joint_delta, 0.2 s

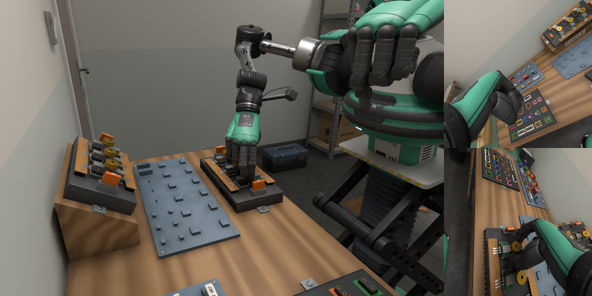R joints 120 53 -117 126 81 -40 22, 429 -61 72, 0 -1 -100, 58 81 0, 33, tips 14 23 124, 24 70 125, 7 70 125, -10 40 66, -22 40 59. L joints 125 73 -78 124 89 -93 50, 431 243 305, 0 0 -100, -100 1 0, 0, tips 21 -44 81, 17 -48 125, 6 -43 74, -10 -40 66, -22 -38 60. Torso joints 225. Base. Camera 736 500 387, -36 -85 -38, -92 39 0

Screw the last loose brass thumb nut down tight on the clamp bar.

R435505567430716479127501t500500500i500500500m500500500r500500500l500500499 L502499501499501498500500t500500500i500500500m500500500r500500500l500500500 T499 B500500500
